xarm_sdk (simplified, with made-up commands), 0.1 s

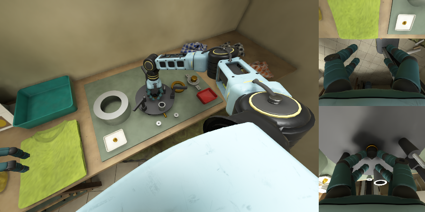R 475 -252 74, -21 8 -97, -37 -93 0, 19, tips 19 -17 132, 19 18 132, -19 16 131, -19 -15 131. L 346 294 313, 0 -3 -100, -11 -99 3, 62, tips 19 39 131, 19 -39 131, -19 -39 131, -19 39 131. Base. Head -34 59. Camera 110 -37 665, 43 -29 -86, -56 -83 0
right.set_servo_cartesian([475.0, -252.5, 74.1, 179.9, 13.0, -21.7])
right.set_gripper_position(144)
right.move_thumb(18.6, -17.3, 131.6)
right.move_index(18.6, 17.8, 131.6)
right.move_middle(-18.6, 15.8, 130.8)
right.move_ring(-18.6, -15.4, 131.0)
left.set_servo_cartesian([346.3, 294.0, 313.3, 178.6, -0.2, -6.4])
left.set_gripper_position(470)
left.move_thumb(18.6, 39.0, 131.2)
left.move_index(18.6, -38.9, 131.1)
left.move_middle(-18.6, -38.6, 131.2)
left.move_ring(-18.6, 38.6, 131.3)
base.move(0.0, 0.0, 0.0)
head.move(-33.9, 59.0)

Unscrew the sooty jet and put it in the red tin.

right.set_servo_cartesian([474.9, -252.7, 74.0, 179.9, 13.0, -21.7])
right.set_gripper_position(9)
right.move_thumb(18.6, 0.7, 123.0)
right.move_index(18.6, -9.3, 117.0)
right.move_middle(-18.6, -8.4, 117.7)
right.move_ring(-18.6, 8.7, 117.9)
left.set_gripper_position(472)
left.move_thumb(18.6, 39.2, 131.2)
left.move_index(18.6, -38.4, 131.2)
left.move_middle(-18.6, -38.4, 131.2)
left.move_ring(-18.6, 38.9, 131.3)
base.move(-0.1, 0.0, 0.0)
